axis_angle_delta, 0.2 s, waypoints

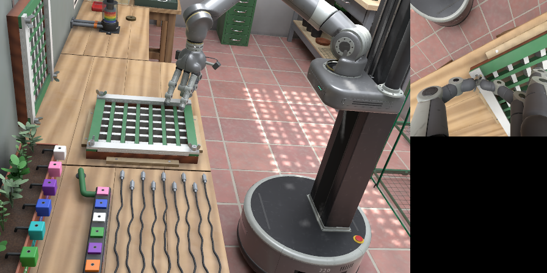R 634 46 856, 1 3 -100, 49 87 3, 8, tips 0 -19 158, 30 115 165, 0 13 160, -30 108 169. Base. Camera 805 1473 1600, -15 -83 -54, -99 9 13

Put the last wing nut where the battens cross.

position: 0.0 0.0 0.0; rotation: 0.11 -0.90 -0.43 0.9; gripper: 0.0; thumb: 0.0 0.3 -0.2; index: 0.0 0.1 0.0; middle: 0.0 -0.3 -0.2; ring: 0.0 0.0 0.0
base: 0.0 0.0 0.0
